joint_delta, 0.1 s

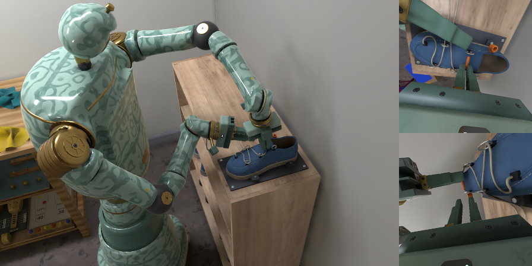R joints 43 -3 -75 90 -10 -92 9, 519 99 112, 97 9 -22, -21 -9 -97, 16. L joints 107 6 -120 69 126 -78 15, 565 52 113, 14 5 -99, 90 40 15, 5. Torso joints 387. Base. Camera 533 -793 1016, -16 69 -70, 99 13 -9

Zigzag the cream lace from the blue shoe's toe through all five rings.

L500500500500500500500495 B500500500
